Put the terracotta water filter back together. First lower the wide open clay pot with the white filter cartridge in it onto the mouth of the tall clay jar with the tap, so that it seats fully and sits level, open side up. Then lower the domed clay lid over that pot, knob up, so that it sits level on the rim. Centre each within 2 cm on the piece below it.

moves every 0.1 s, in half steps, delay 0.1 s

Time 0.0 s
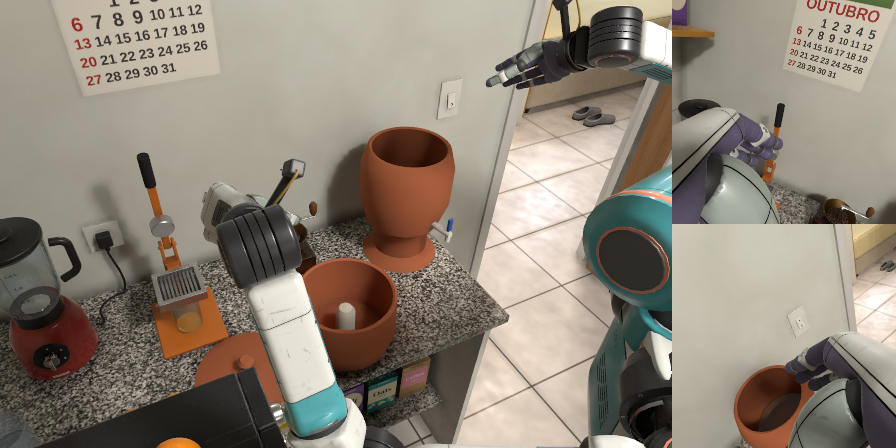C539 R577594477422558523540519590093t515490622i521603619m504605623r487605619l472601598e676597458 L472609395530561574590509457093t515510622i521397619m504395623r487394619l472399598e509653317

hold
R496504500502496498500t500504500i500497501m500496500r500496500l500498501
R488512501504492496500t500507500i500494502m500493500r500493500l500495503
R478522502505484493500t500510500i500491503m500490500r500490500l500493504
R468532503509476489500t500511500i500490503m500489500r500490500l500494503
R462538504511472487500t500511500i500489502m500489500r500489500l501493503 L502498500
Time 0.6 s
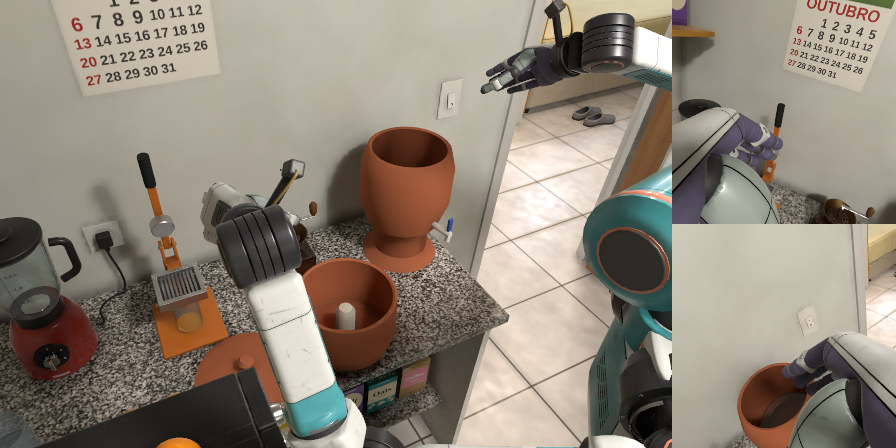C539 R573598477422560518533514593083t515498622i521596621m504597623r488597620l472596602e675599460 L472609395530561574590509457093t515510622i521397619m504395623r487394619l472399598e509653317

R458542504511470487500t500511500i500489501m500489500r500489500l501492503
R456544502511468487500t500510500i500489501m500489500r500489500l501491503
R454544502511468487500t500507500i500494500m500490500r500490500l500490503
R454542504513468485500t500506500i500495500m500495500r500496500l500495501
R456544504513468485500t500505500i500497500m500497500r500497500l500498501
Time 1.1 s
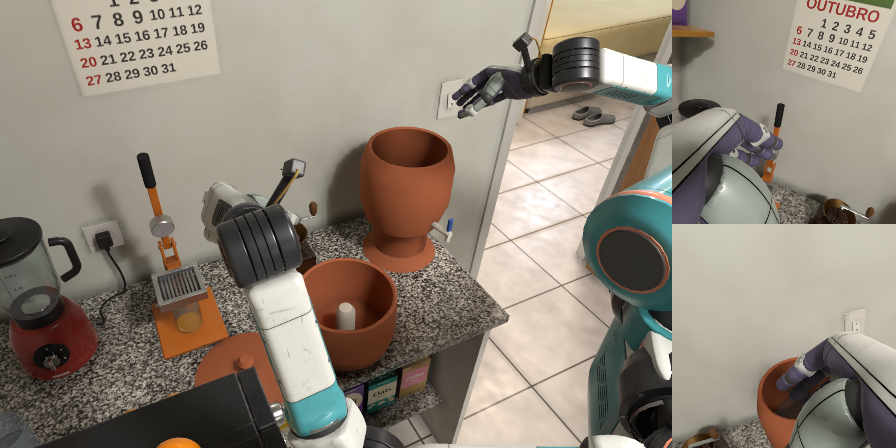C539 R561610477428569503505501600053t515513622i521581623m504580623r488580620l472583606e670607467 L472609395530561574590509457093t515510622i521397619m504395623r487394619l472399598e509653317

R456544502511468487500t500500499i500497500m500498500l500498501
R456544500511470487500t501515497i500488499m500493499
R458546500513470487500t500498500i500499500m500499500l500501500
R458548498513468487500t500499501m500501500l500499500
R459548496513468487500
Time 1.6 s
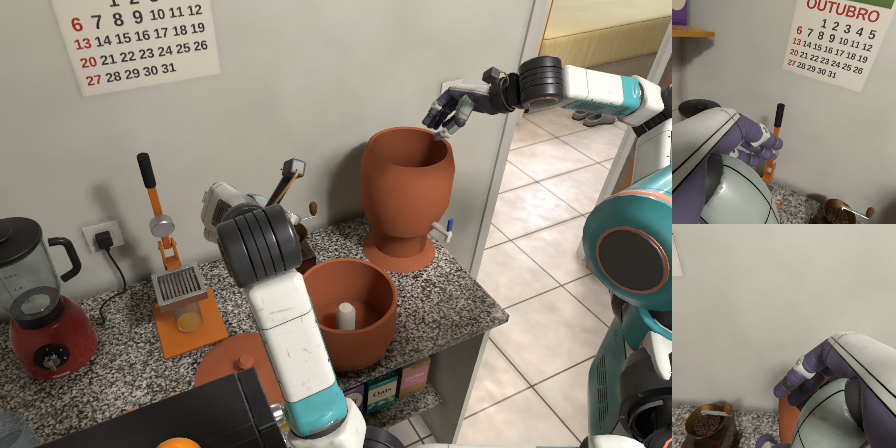C539 R549623477439579491474491596039t515521621i521574623m504576623r488579620l472582606e663614473 L472609395530561574590509457093t515510622i521397619m504395623r487394619l472399598e509653317

R459548496513468487500
R461550494513470487500
R463552490515470487500
R465554487515470487500l500499500
R466556485515468487500l500501500
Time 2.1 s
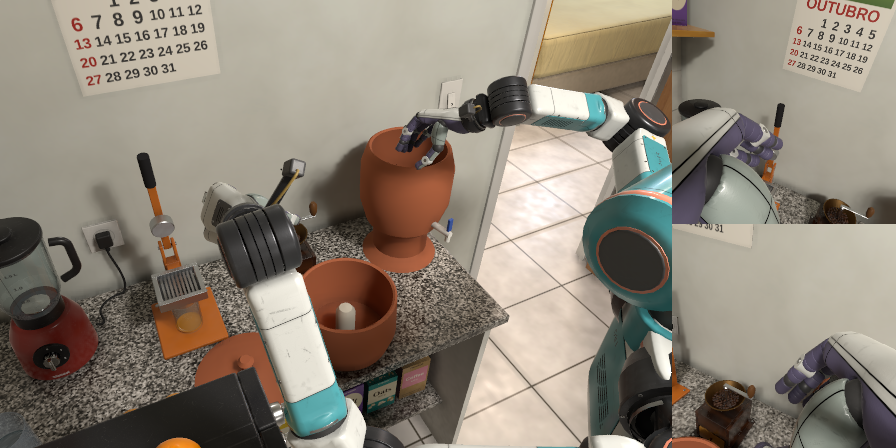C539 R539638475453587486446484582046t515517622i521578623m504578623r488579620l472580607e653624479 L472609395530561574590509457093t515510622i521397619m504395623r487394619l472399598e509653317

R468558483515468489500l500501500
R472560479517470488500
R477564472517470488500
R481568466517470490500
R486574459519472490500
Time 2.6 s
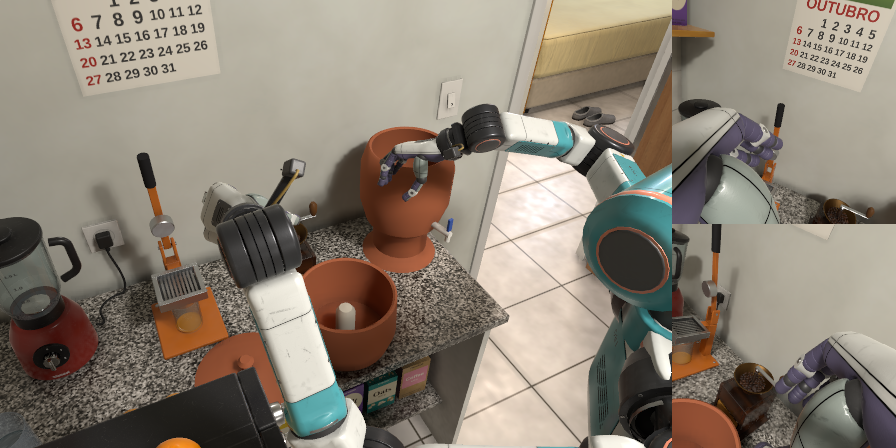C539 R532655469468594488422481560046t515517622i521578623m504578623r488579620l472581607e643640482 L472609395530561574590509457093t515510622i521397619m504395623r487394619l472399598e509653317

R493580450521472492500
R501584444522472494500
R504586439524472494500
R504588441524470494500
R505590445522470494500
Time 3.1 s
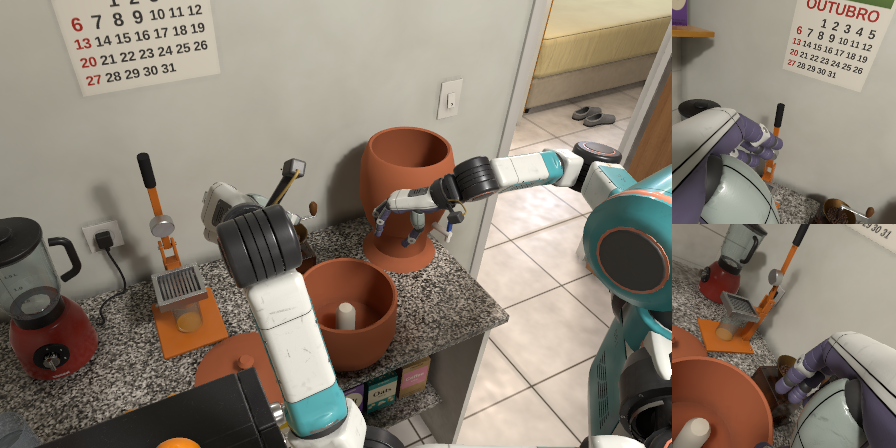C539 R531681454476597503407477529046t515517622i521578623m504578623r488579620l472581607e640651481 L472609395530561574590509457093t515510622i521397619m504395623r487394619l472399598e509653317

R504588455522474496500
R503582468520476496500
R502566482516480496500
R501548494510486497500
R502528498506494497500
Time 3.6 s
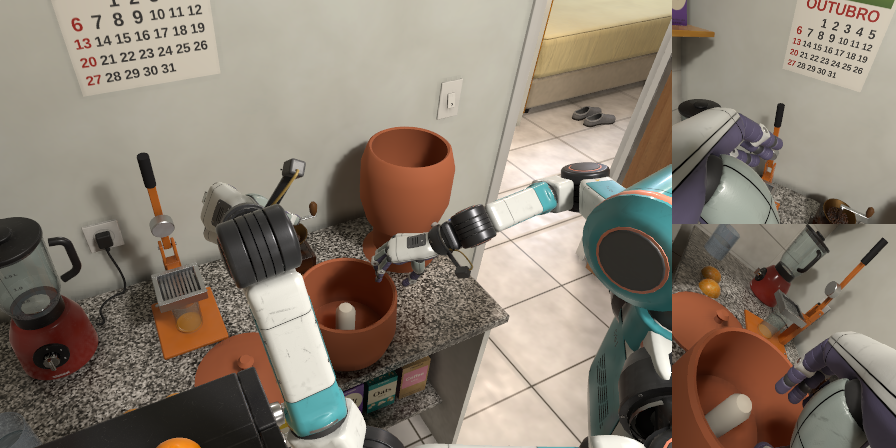C539 R532701447478597514403477505046t515517622i521578623m504578623r488579620l472581607e639660478 L472609395530561574590509457093t515510622i521397619m504395623r487394619l472399598e509653317

R500510498502498500500
hold
hold
R502498502
hold
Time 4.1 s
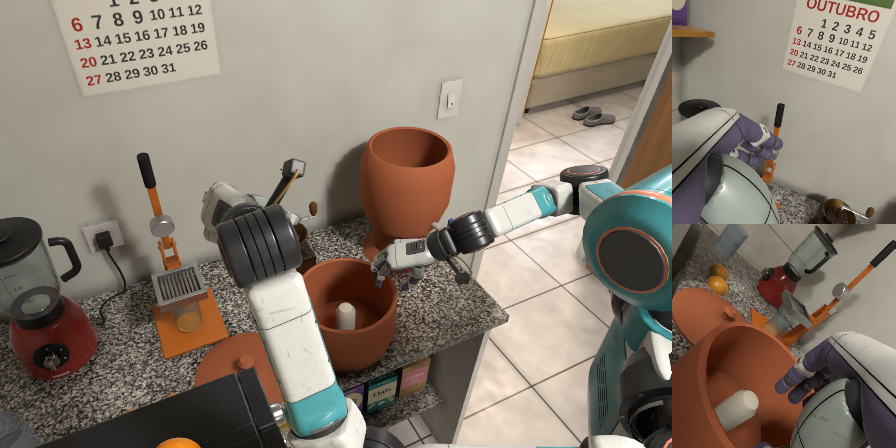C539 R532702446478596515403477504046t515517622i521578623m504578623r488579620l472581607e639661478 L472609395530561574590509457093t515510622i521397619m504395623r487394619l472399598e509653317

R502502500500500498500
R502514500499500494500
R504530504499500488500
R507548507498500482500
R509560507500500478500
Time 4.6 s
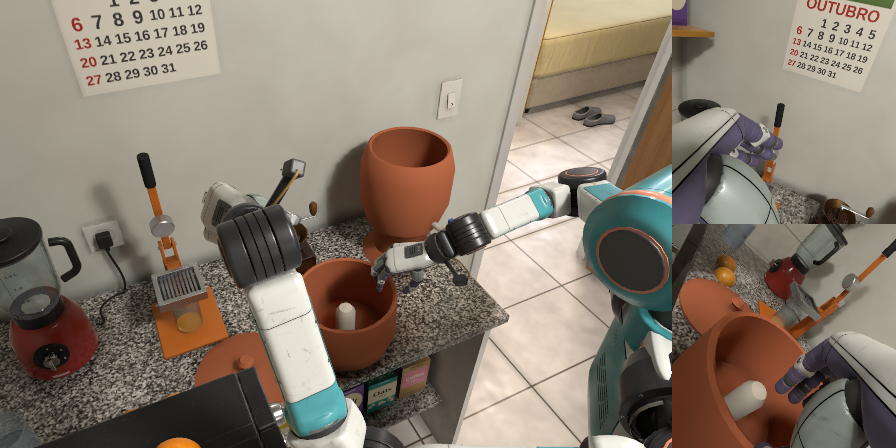C539 R533707447484598514401484504046t515517622i521578623m504578623r488579620l472581607e638662478 L472609395530561574590509457093t515510622i521397619m504395623r487394619l472399598e509653317

R507562505500500476500
R502560502498500478500
R500558500498500478500
R500556500500500480500t500502500i500498500m500498500r500498500
R498552500500500484500t500507499i500497500l500498500
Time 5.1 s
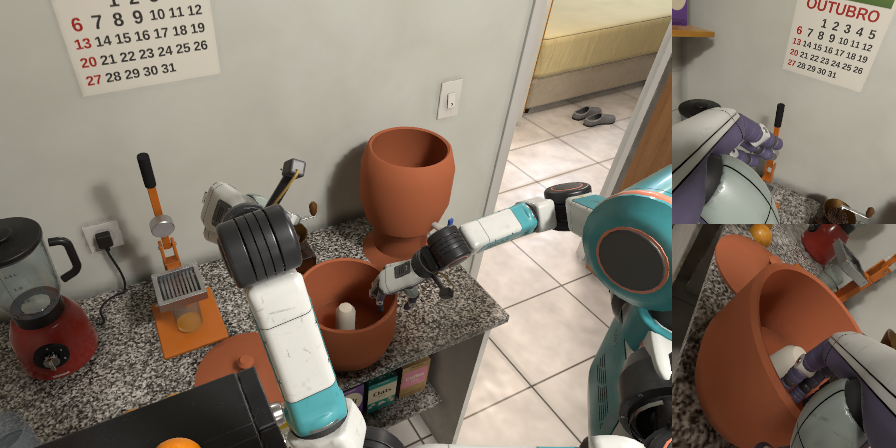C539 R535724448506599513400505504046t515517622i521578623m504578623r488579620l472581607e632670475 L472609395530561574590509457093t515510622i521397619m504395623r487394619l472399598e509653317

R498546500499500490500t500502500i500499500l500501500
R500536500499500494500l500498500
R502526500
R502514498t500499500
Rl501498501
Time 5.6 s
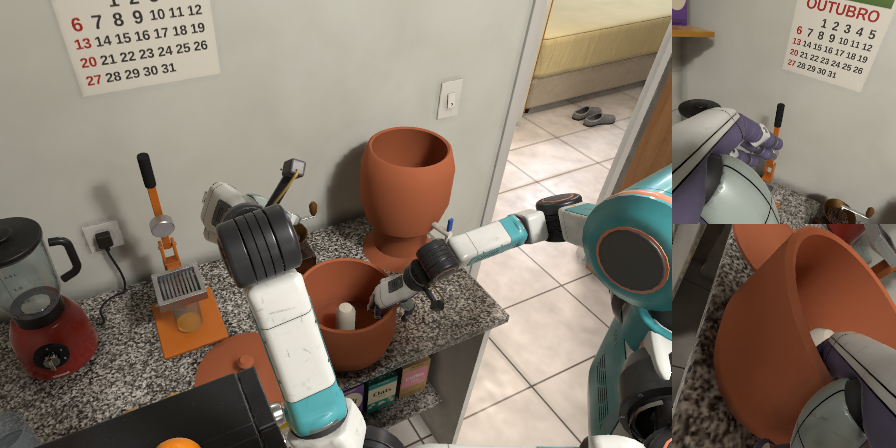C539 R535734448513598513401513504042t515519622i521576623m504576623r488577620l472578607e629677472 L472609395530561574590509457093t515510622i521397619m504395623r487394619l472399598e509653317

Rl501498501
hold
Rl500501500
hold
R500498500
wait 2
R500498500t500501500i500499500r500499500
Rt500504500i500496500m500496500r500495500l500497501
Rt500505500i500494500m500495500r500494500l500495501
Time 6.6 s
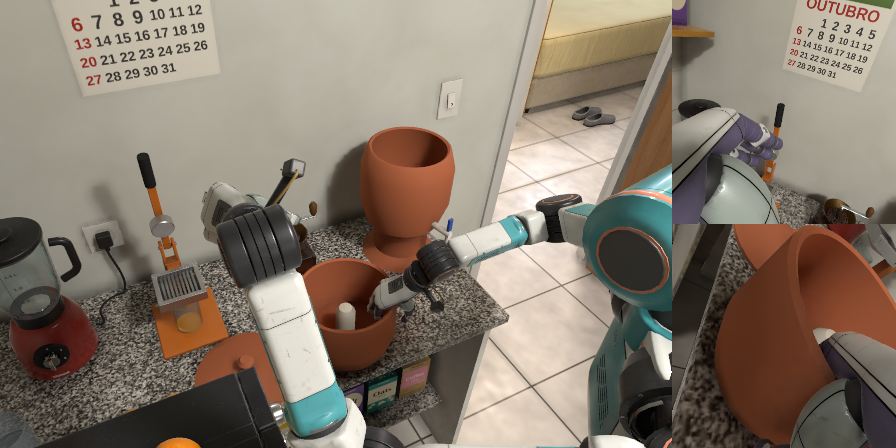C539 R535734448513598513401512504041t515520622i521576623m504576623r488577620l473578607e629676472 L472609395530561574590509457093t515510622i521397619m504395623r487394619l472399598e509653317

Rt500505500i500494500m500495500r500494500
Rt500505500i500494500m500495500r500494500l500495500
Rt500505500i500494500m500495500r500494500
Rt500505500i500494500m500495500r500494500l500497500
Rt500505500i500494500m500495500r500494500l500495500
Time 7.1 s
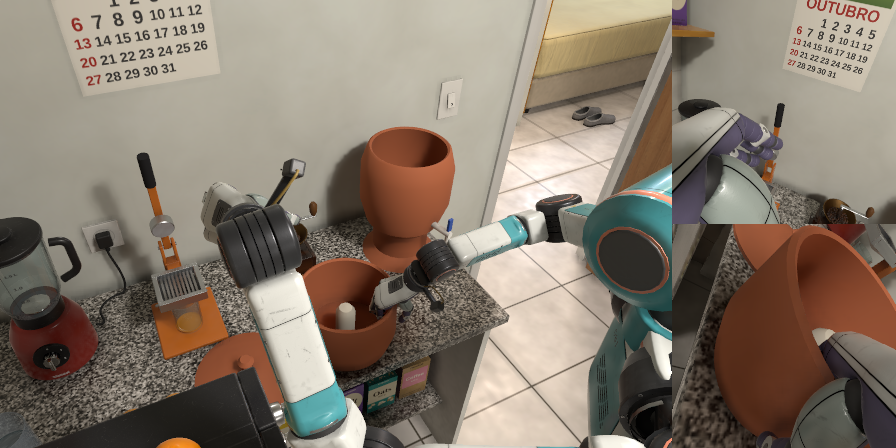C539 R535734448513598513401512504027t515526622i521568623m504569623r488568620l473571608e629676472 L472609395530561574590509457093t515510622i521397619m504395623r487394619l472399598e509653317

Rt500505500i500494499m500495500r500494500l500494500
Rt500505500i500495499m500495500r500494500
Rt500505500i500496499m500495500r500494500l500495500
Rt500505500i500499500m500495500r500494500l500496500
Rt500500499m500495500r500494500l500496500
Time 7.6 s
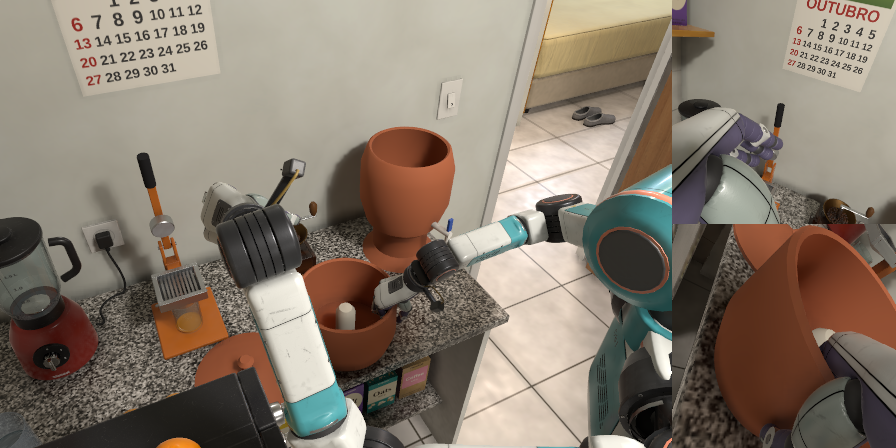C539 R535734448513598513401512504011t515533623i521559622m504560623r488558620l472563608e629676472 L472609395530561574590509457093t515510622i521397619m504395623r487394619l472399598e509653317

Rm500495500r500495499l500495500
Ri500498500m500495500r500499499
Ri500496499m500495500l500495500
Ri500495499m500500499l500495499
Ri500496499
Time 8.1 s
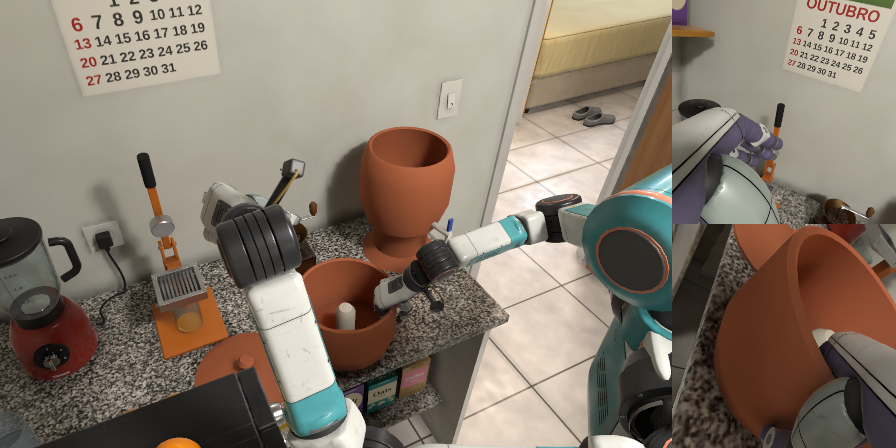C539 R534734448513598513401512504009t515532622i521557622m504555624r487555620l472557607e629676472 L472609395530561574590509457093t515510622i521397619m504395623r487394619l472399598e509653317

Ri500497499m500500499
Rt501511497i500497499m500496499r500499500l500498500
Rt503527489i499488496m500491497r501497499
Rt506540477i498480491m501487494r501494498
Rt506541474i498478490m501486493r501493497l501497499
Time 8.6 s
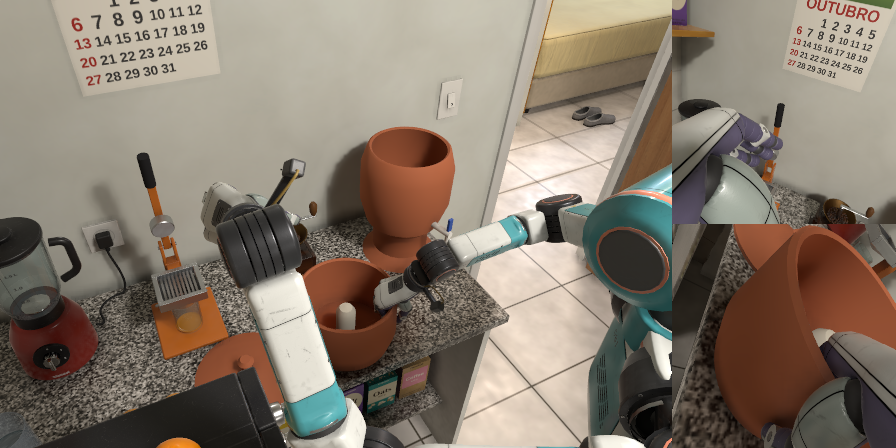C539 R535734448513598513401512504005t515534622i521554621m504554623r488555619l472553607e629676472 L472609395530561574590509457093t515510622i521397619m504395623r487394619l472399598e509653317

Rt506542474i498477489m501485493l502496499
Rm501485492
Rl501497499
Rt506542473r500495498
hold
R500494500500502504500
R500484500503502508500
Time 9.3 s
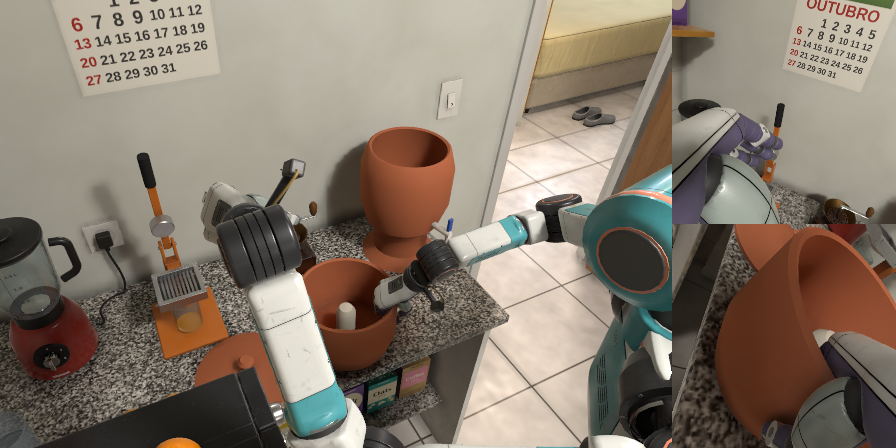C539 R535734448513598513401512504003t516535622i521553621m506553623r487554619l472552607e629676472 L472609395530561574590509457093t515510622i521397619m504395623r487394619l472399598e509653317

R500472500503502514500
R498460500504500518500
R500456500506500520500m499484492r501494498l502495499
R500454500506502520500
R500450500506502518500
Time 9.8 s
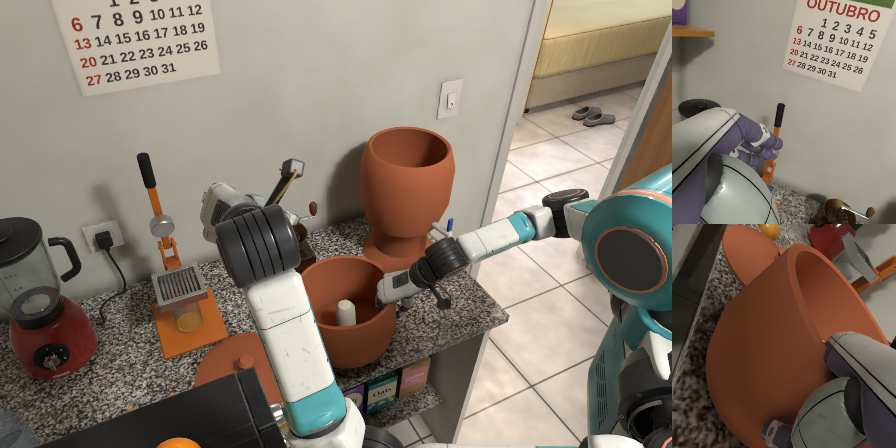C539 R534729448502599515400502503004t516534622i521553621m506553623r487554619l472555607e633674474 L472609395530561574590509457093t515510622i521397619m504395623r487394619l472399598e509653317

R496454500506502518500i499480490m501488493
R496466498504500518500i499482491m501491495r501498499l500496499
R498480498503500514500
R500486498
R498486498505500514500
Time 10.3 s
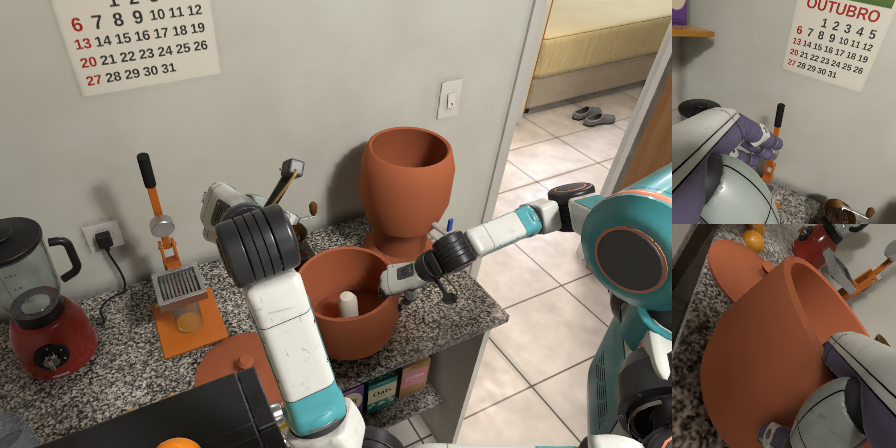C539 R534723448497599516400496504004t517531622i520551620m505550622r488551619l473553607e635671475 L472609395530561574590509457093t515510622i521397619m504395623r487394619l472399598e509653317

R500486498506500518500
Rt503546472i499483492m499490494
R500488498504500516500
hold
hold
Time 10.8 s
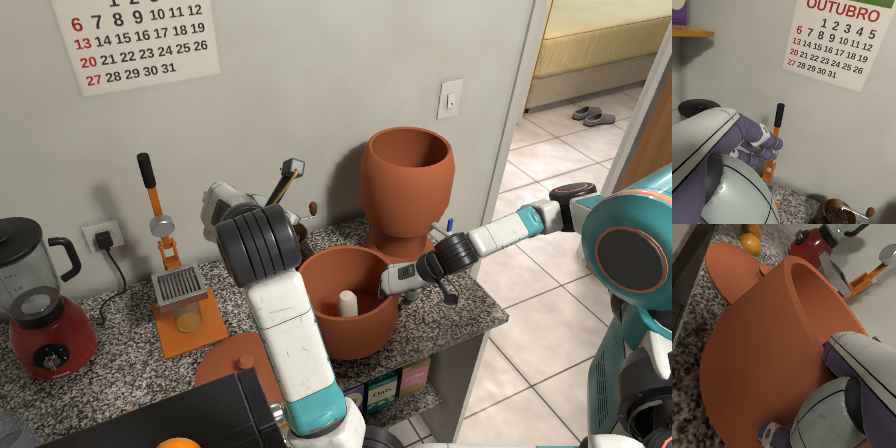C539 R534723448493598517400492504004t518531622i521551620m505550622r488551618l473553607e636671475 L472609395530561574590509457093t515510622i521397619m504395623r487394619l472399598e509653317

R502486500505502512500
R502472500
R500456498
R498436496
R500420496t502546471i499484492r500499500l500496499
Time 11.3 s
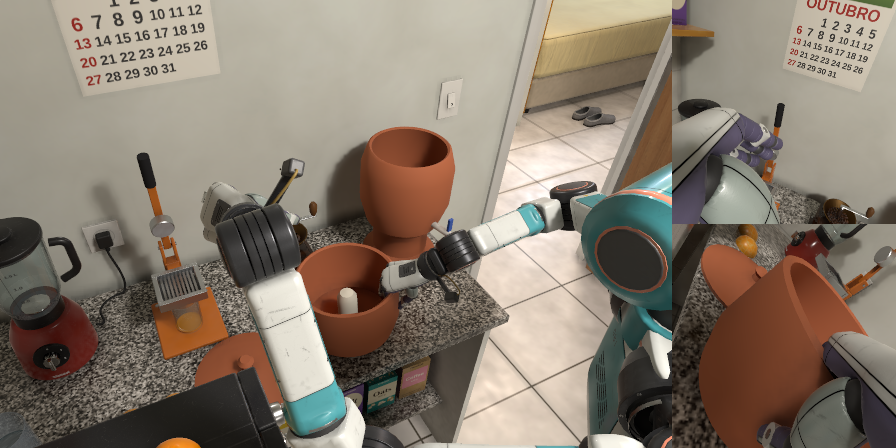C539 R534718448493598517400492505004t518531622i521551620m505550622r488551618l473553607e636668476 L472609395530561574590509457093t515510622i521397619m504395623r487394619l472399598e509653317

R500402498
R500388498
R500382498505500510500
R500380496
R500380498
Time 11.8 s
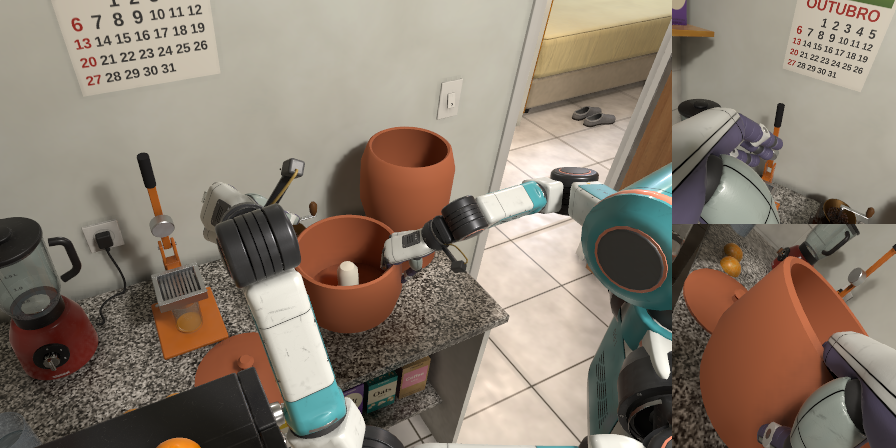C539 R534695448494598518400493504004t517531622i520551620m505550622r488551619l473553607e633662479 L472609395530561574590509457093t515510622i521397619m504395623r487394619l472399598e509653317

R502378500e469470509
R502378500i499485493r500498499l500495499e465470507
R502378502
R502376502
R504378504503502512500t501547471i498486494
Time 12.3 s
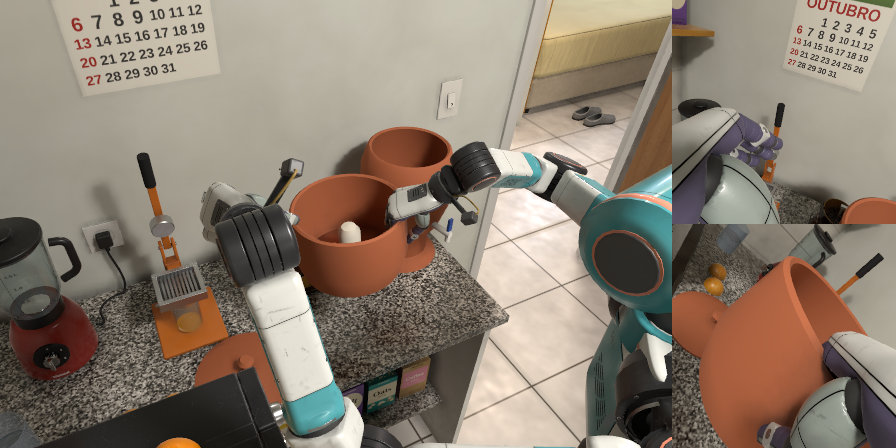C539 R534666448494598518400493504004t517531622i521551620m505550622r488551619l473552607e623655481 L472609395530561574590509457093t515510622i521397619m504395623r487394619l472399598e509653317

R507380511
R512384523503506512500e476444504 Le502500500
R524396540503512512500i496487494m500491495l501495499e509436507 Le502500500
R534410559503516514500e533446509 Le502500500
R543432576503520514500e553464507 Le502500500
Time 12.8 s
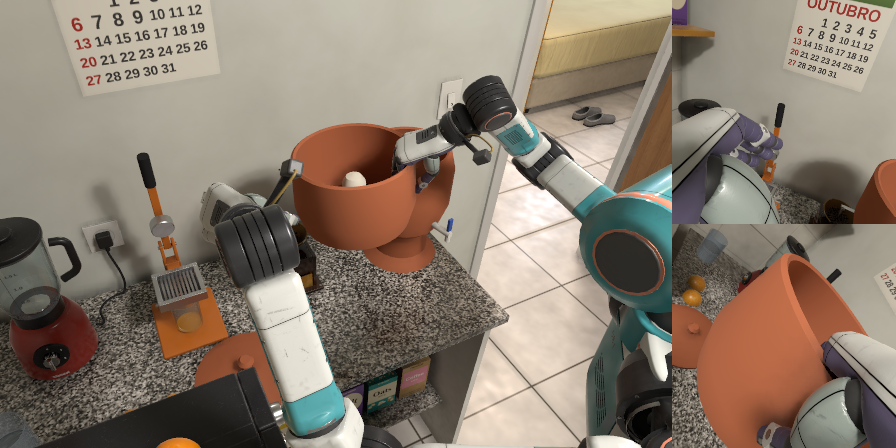C539 R537638454495598518401494509005t517530623i525551620m506550622r488551619l473553607e614643483 L472609395530561574590509457093t515510622i521397619m504395623r487394619l472398598e509653317

R549452588503524514500i494490495m498490494e569474503 Le502500500
R551472592505526514500e585476502 Le502500500
R551484592505528514500t500548470i495488495m498491495l500494498e594472497 Le500498500
R551490592505528514500i497486494m502493496e600466490 Le500498500
R551492592507526513500e603456484
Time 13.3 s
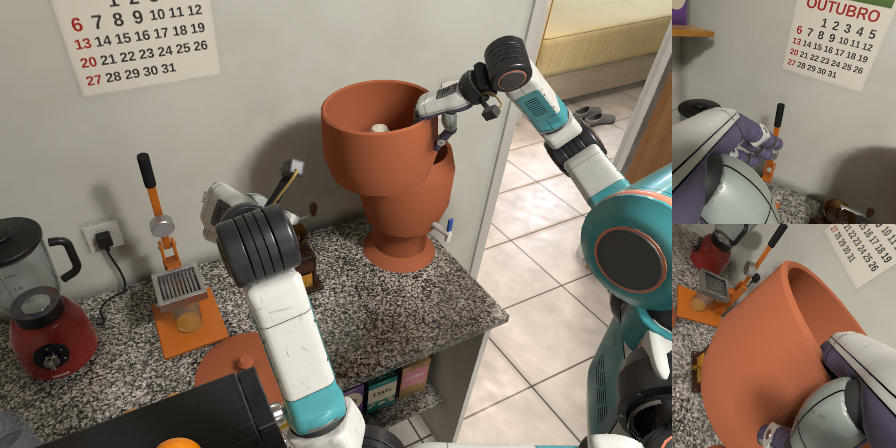C539 R549629478498598518405492531005t517530623i522552620m502549622r488550618l474551606e632637484 L472609395530561574590509457093t515510622i521397619m504395623r487394619l472399598e509653317

R549494590507524513500e600444476
R549494588507526513500i494489496m500492496e592438475
R544498580508524515500e579440468
R543504572509520515500t505548471i494481491m499490494r501496498l499496499e575444465
R538514557511514513500i498480490e561452466
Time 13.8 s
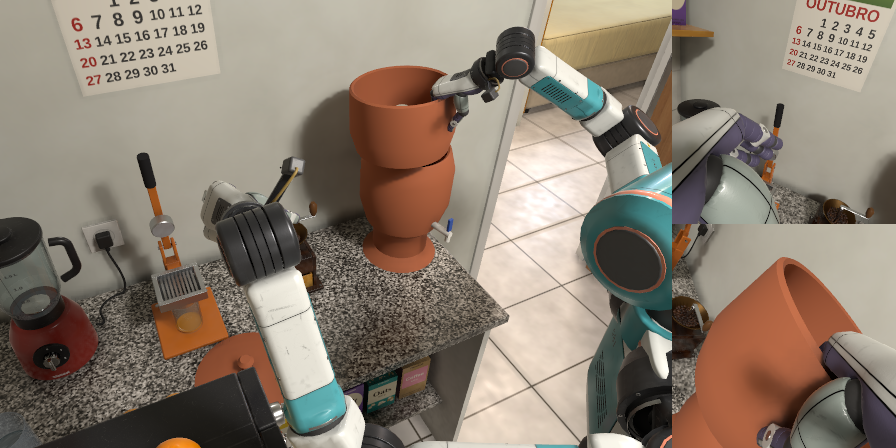C539 R562632505499598518416490553005t516530623i521551620m505549622r488551619l473552607e658625477 L472609395530561574590509457093t515510622i521397619m504395623r487394619l472398598e509653317

R524516542511508513500e543460472
R515512527511504515500i499482491r500499500e532470477
R509508513e524476482
R506496503e515482487
Re507488493
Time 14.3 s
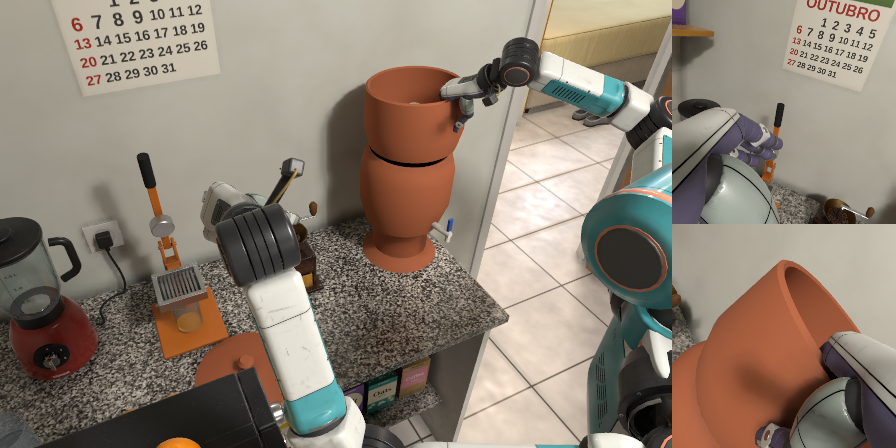C539 R567639515498598519420487558005t518529623i520549619m508548621r488550618l473551606e665620474 L472609395530561573590509457093t515510622i521397619m504395623r487394619l472398598e509653317

hold
hold
R502486496513500509500
R502486496513500507500
Rt503549471i499484492r500498499l500497499
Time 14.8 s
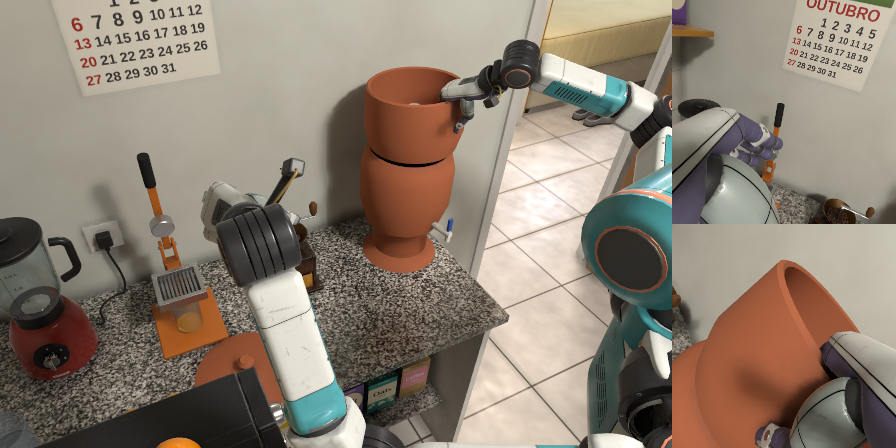C539 R568640515497598520420486558005t518529623i520549619m508548621r488550618l473551607e666620473 L472609395530561573590509457093t515510622i521397619m504395623r487394619l472399598e509653317

R500486496511500507500
hold
R502486496511500507500i498486493m498490494
R502488496
R500498496511500511500
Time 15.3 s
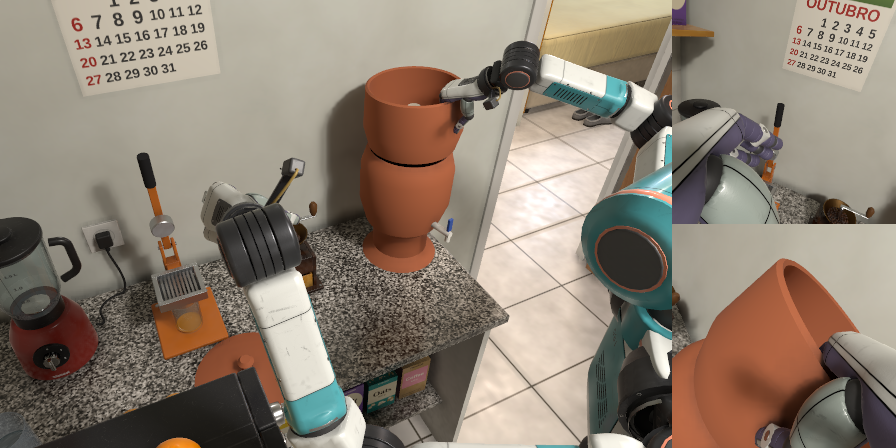C539 R568640515498598522419486558005t518529623i521549619m507548621r488550618l474552607e666620473 L472609395530561573590509457093t515510622i521397619m504395623r487394619l472398598e509653317

R498508496i498487494m501493496
R500512496511500511500
R500516498502500502500t501541480i498490496m501495497l499498500
R502506498t500514496i501496498m500498499r500499500l500499500
R500500496t500499500i503499500m499499500r500500499l500501500
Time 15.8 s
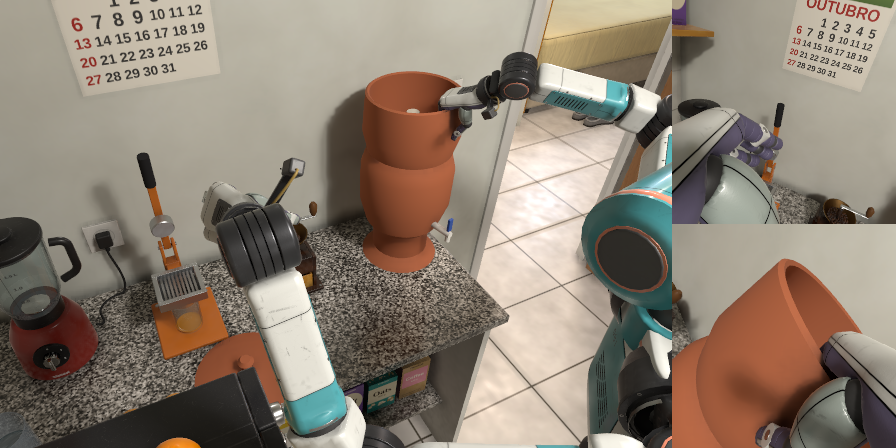C539 R567645515497598521420485557005t518530623i519550619m504549622r488550618l473552607e667619472 L472609395530561574590509457093t515510622i521397619m504395623r487394619l472399598e509653317

Rt500498500i503500500m500500499r500501500l500502500
hold
Rt499500499i501500500m499501499r500502500l500502500
Rt499499499i500502500m499503500r500504500l500503500
Rt498499499i500507502m499509501r500508500l500507501
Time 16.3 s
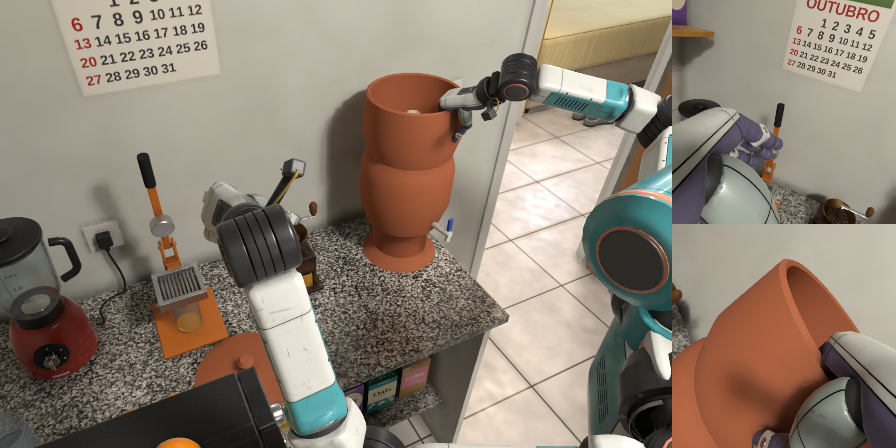C539 R567645515496597523420483557011t519525623i522551620m503549621r488551618l473554607e667619472 L472609395530561574590509457093t515510622i521397619m504395623r487394619l472398598e509653317

Rt497500498i500515503m500512501r500509501l500509501
Rt497498498i500519502m500512501r500511501l499512501
Rt498496499i499522500m501513501r500510501l499512500
Rt499494501i499511500m501513501r500511500l499512500
Rt500496501i499503499r500510500
